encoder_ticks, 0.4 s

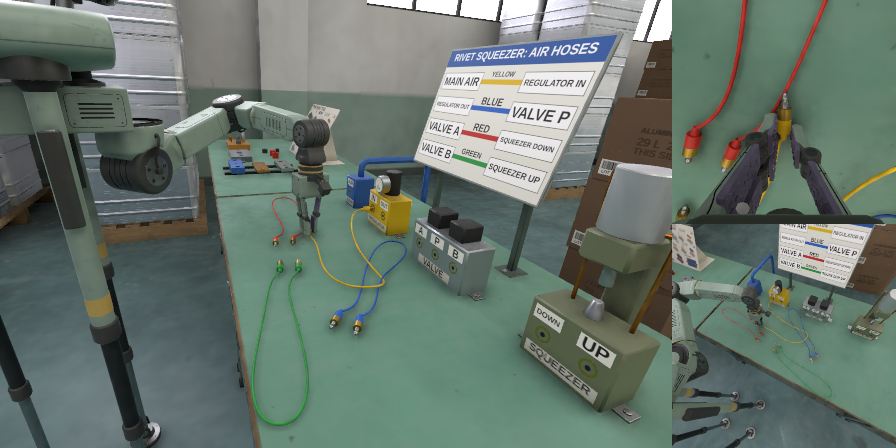R joints -40 106 85 122 73 86 8, 593 -158 21, 0 0 -100, 100 -1 0, 14. Torso joints 582. Base. Camera 172 -899 382, 52 76 -38, 83 -55 4
1593,3255,3012,3439,2883,3023,2143,14,582,0,0,2048

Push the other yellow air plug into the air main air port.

1592,3253,3013,3440,2887,3020,2144,0,582,0,0,2048
